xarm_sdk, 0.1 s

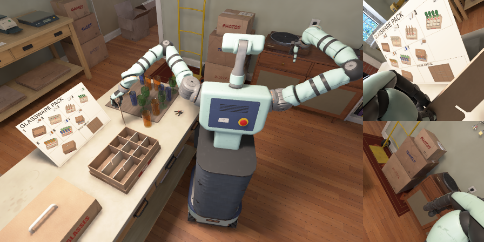R 429 -348 1154, 0 0 -100, 100 0 0, 81, tips 13 -10 103, 18 89 104, 3 90 105. L 66 653 964, 1 0 -100, 52 -86 0, 0, tips 13 -33 104, 18 -44 105, 3 -45 105. Base. Camera -794 130 1768, 69 11 -71, 15 -99 -1
right.set_servo_cartesian([429.4, -347.6, 1153.6, -179.8, -0.1, 90.1])
right.set_gripper_position(850)
right.move_thumb(12.6, -10.4, 103.3)
right.move_index(17.8, 89.0, 104.3)
right.move_middle(3.4, 89.6, 105.3)
left.set_servo_cartesian([65.7, 652.9, 964.4, -180.0, -0.4, 31.0])
left.set_gripper_position(0)
left.move_thumb(12.7, -33.2, 103.7)
left.move_index(17.5, -44.4, 104.8)
left.move_middle(3.2, -45.0, 104.5)
base.move(0.0, 0.0, 0.0)

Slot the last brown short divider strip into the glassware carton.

right.set_servo_cartesian([429.5, -347.5, 1153.7, -179.8, -0.1, 90.0])
left.set_servo_cartesian([13.8, 640.3, 966.0, -179.7, 0.0, 37.1])
left.move_thumb(13.7, -41.3, 100.9)
left.move_index(17.7, -39.4, 102.8)
left.move_middle(3.6, -42.4, 103.8)
base.move(0.1, 0.0, 0.0)
